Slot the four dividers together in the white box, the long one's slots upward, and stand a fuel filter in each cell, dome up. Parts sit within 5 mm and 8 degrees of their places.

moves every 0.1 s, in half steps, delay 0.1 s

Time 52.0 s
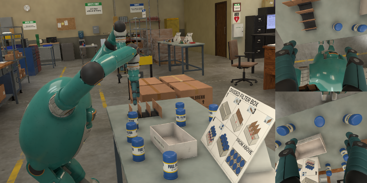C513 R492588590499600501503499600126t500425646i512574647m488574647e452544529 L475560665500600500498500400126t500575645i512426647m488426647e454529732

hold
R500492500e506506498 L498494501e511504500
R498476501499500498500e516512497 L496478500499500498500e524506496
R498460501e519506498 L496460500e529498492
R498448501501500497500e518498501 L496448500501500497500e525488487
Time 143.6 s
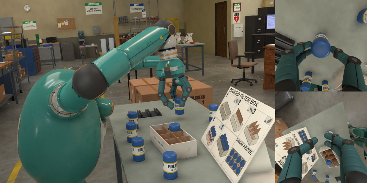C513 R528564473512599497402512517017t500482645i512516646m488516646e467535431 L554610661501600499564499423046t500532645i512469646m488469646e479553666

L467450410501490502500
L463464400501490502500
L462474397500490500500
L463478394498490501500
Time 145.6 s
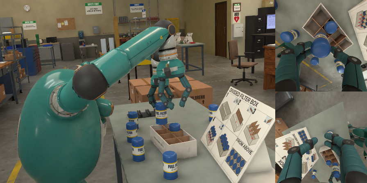C513 R528564472511599497402512517017t500482645i512516646m488516646e468535431 L522593568500600501584500446046t500532645i512469646m488469646e490537636

hold
hold
L503516501497500499500
L504534498
L502544499499500498500
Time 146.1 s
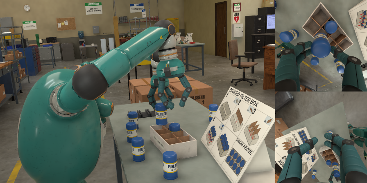C513 R528564472512599497402512517017t500482645i512516646m488516646e467535431 L522596568500600499584499446046t500532645i512469646m488469646e490539637

L500542500
L500538500
L500534500
L500542500e502516499
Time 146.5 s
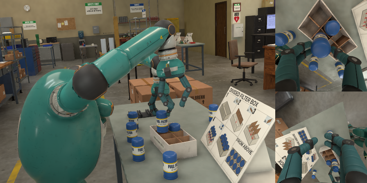C513 R528564472511599497402512517017t500482645i512516646m488516646e467535431 L522604568501600499584499446046t500532645i512469646m488469646e491542637

L500552500e504520498
L499556498
L498556501
L500540500
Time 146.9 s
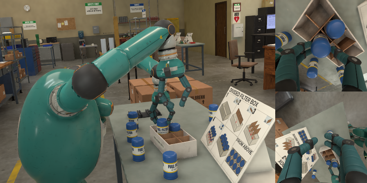C513 R528564472511599497402512517017t500482645i512516646m488516646e467535431 L522615568501600500584499446046t500532645i512469646m488469646e492547637

L500526500t500487497i500510498m500510498
L500512500t500496499i500504499m500503499
L500502500t500501500i500499500m500499500
Lt500502500i500498500m500498500
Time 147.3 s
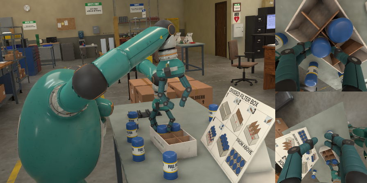C513 R528564472512599497402512517017t500482645i512516646m488516646e467535431 L522621568501600499584499446047t500533645i512468646m488469646e493551637

Lt500503500i500497500m500497500
Lt500504500i500496500m500496500
L500500500t500508500i500492500m500492500
hold
Lt500504500
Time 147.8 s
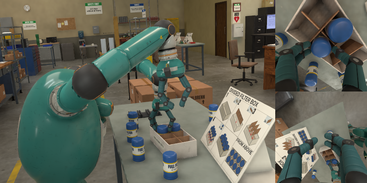C513 R528564472512599497402512517017t500482645i512516646m488516646e467535431 L522621568501600499584499446057t500538645i512463647m488464646e493551637

hold
hold
Lm500499500
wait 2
L500480500
L500458500
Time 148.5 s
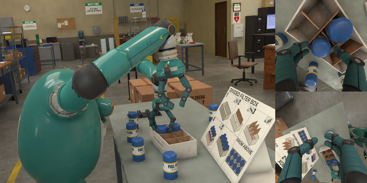C513 R528564472511599497402512517017t500482645i512516646m488516646e467535431 L522621568501600499584499446066t500542645i512459646m488459646e493551637

L498434505
L491422515500498500500t500502500i500498500m500498500
L481422537
L468434557t500502500i500498500
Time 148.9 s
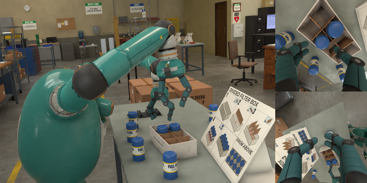C513 R528564472512599497402512517017t500482645i512516646m488516646e467535431 L520604572502600499585498447068t500543645i512458646m488458646e490542641

L458456575501500502500
L452478586
L450500591501498502500
L450512591e443498584
